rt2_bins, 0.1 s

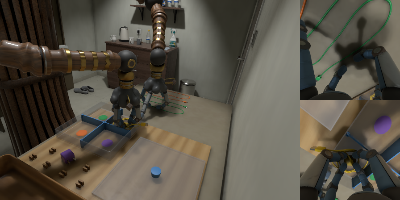R 585 -34 30, 0 1 -100, -100 10 0, 33, tips 0 -26 178, 26 -3 178, 1 26 178, -27 0 179. L 612 202 9, 0 0 -100, 100 1 0, 34, tips 0 27 162, 146 0 157, 0 -27 163, -146 0 157. Base. Camera 950 -591 483, -37 81 -45, 89 44 7

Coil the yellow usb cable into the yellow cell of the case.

0 127 129 128 128 128 85 207 128 128 128 129 129 128 128 129 129 128 128 128 128 128 128 128 128 128 211 128 128 128 128 128 128 128 128 128 128 128 128 128 128 128
